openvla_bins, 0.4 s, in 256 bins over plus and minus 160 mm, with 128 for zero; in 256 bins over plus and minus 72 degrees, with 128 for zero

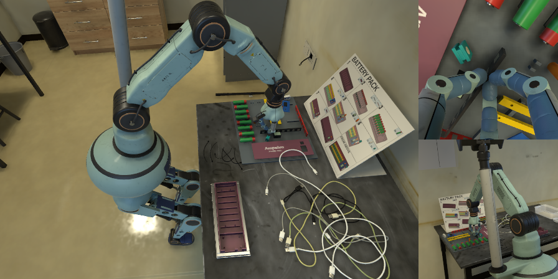R 260 -45 1124, 5 64 77, -7 -76 64, 2, tips 0 -10 146, 7 5 145, -5 5 146. Base. Camera 880, -5 -64 -77

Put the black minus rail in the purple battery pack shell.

127 122 121 128 128 128 0 128 128 128 129 128 128 127 128 129 128 128 128
